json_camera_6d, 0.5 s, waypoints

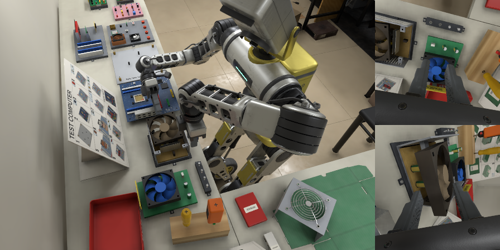R -122 -61 1163, 30 94 -13, 15 -18 -97, 48. L 15 45 883, 1 61 79, 29 76 -58, 25. Base. Camera 996, -1 -60 -80
{"right": {"position": [-0.122, -0.061, 1.163], "rotation": [0.941, -0.273, 0.199, 0.152, -0.184, -0.971], "gripper": 0.048}, "left": {"position": [0.015, 0.045, 0.883], "rotation": [0.957, -0.233, 0.171, 0.289, 0.759, -0.583], "gripper": 0.025}, "base": [0.000, 0.000, 0.000]}

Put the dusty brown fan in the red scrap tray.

{"right": {"position": [-0.109, -0.024, 1.158], "rotation": [0.941, -0.273, 0.199, 0.152, -0.184, -0.971], "gripper": 0.048}, "left": {"position": [0.015, 0.045, 0.883], "rotation": [0.957, -0.233, 0.171, 0.289, 0.760, -0.583], "gripper": 0.025}, "base": [0.000, 0.000, 0.000]}
